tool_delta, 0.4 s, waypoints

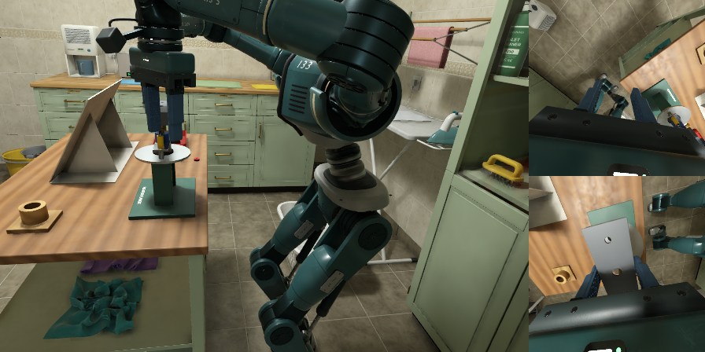R -266 205 878, 1 100 0, 98 -1 19, 56. L -155 153 523, -1 100 0, -74 -1 68, 52. Base. Camera 469, 2 40 92, 100 -6 0

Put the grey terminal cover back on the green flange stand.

R492500536500501500490 L500500500500500500500 B500500500
